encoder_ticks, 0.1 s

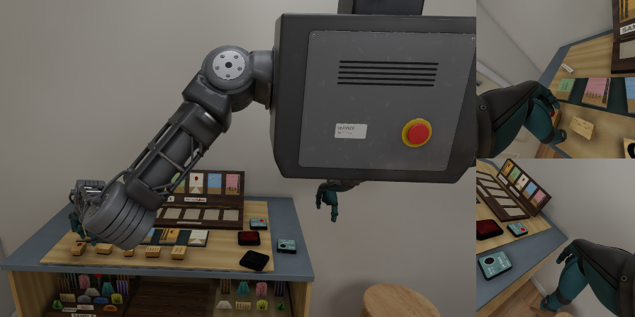R joints 49 42 -95 119 11 -64 75, 394 -60 123, -1 0 -100, 94 34 -1, 53, tips 15 0 124, 15 93 125, 6 44 74, -10 40 66. L joints -35 32 37 90 32 -44 22, 268 697 67, 0 -1 -100, -68 -73 1, 45, tips 15 -17 124, 24 -77 126, 6 -77 125, -10 -40 66. Torso joints 592. Base. Camera -620 209 652, 95 3 -33, 4 -100 2
2609,2528,967,3397,2177,1320,2904,53,15,0,124,15,93,125,6,44,74,-10,40,66,1650,2409,2472,3070,2410,1552,2300,45,15,-17,124,24,-77,126,6,-77,125,-10,-40,66,592,0,0,2048

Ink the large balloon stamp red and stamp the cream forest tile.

2609,2528,967,3397,2177,1320,2904,53,15,0,124,15,93,125,6,44,74,-10,41,66,1705,2367,2488,3070,2287,1492,2407,45,15,-17,124,24,-77,126,6,-77,125,-10,-41,65,592,0,0,2048
